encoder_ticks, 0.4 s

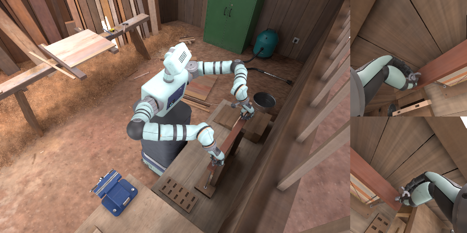R joints 134 80 -113 104 113 -70 68, 551 -266 411, -5 -1 -100, 100 0 -5, 15, tips 13 23 105, 18 51 105, 3 52 106. L joints 103 52 -67 99 111 -118 120, 549 111 383, -9 1 -100, -97 -24 8, 17, tips 11 -24 105, 18 -55 106, 5 -52 106. Torso joints 217. Base. Camera 649 -737 1286, -38 51 -77, 80 60 0
3571,2958,759,3226,3338,1256,2822,15,13,23,105,18,51,105,3,52,106,3220,2641,1287,3180,3316,704,3417,17,11,-24,105,18,-55,106,5,-52,106,217,0,0,2048

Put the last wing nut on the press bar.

3551,2965,756,3244,3305,1282,2833,1,13,36,102,17,45,104,4,45,103,3221,2641,1287,3180,3318,703,3418,2,12,-33,103,17,-52,105,5,-46,103,217,0,0,2048
